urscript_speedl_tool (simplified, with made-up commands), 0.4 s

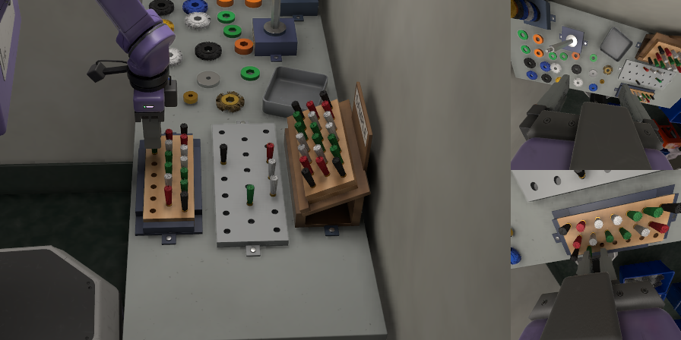R -151 1001 1121, 0 100 -1, 6 -1 -100, 18. L 59 744 1406, 0 100 0, 12 0 -99, 94. Base. Camera 1082, 2 69 72, 100 -3 0

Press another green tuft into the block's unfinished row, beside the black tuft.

right: speedl(in_tool([0.001, -0.002, 0.022, 0.00, 0.00, 0.00]), a=5)
right: rq_move(206)
left: speedl(in_tool([0.000, 0.000, 0.000, 0.00, 0.00, 0.00]), a=5)
left: rq_move(0)
set_base([0.000, 0.000, 0.000])
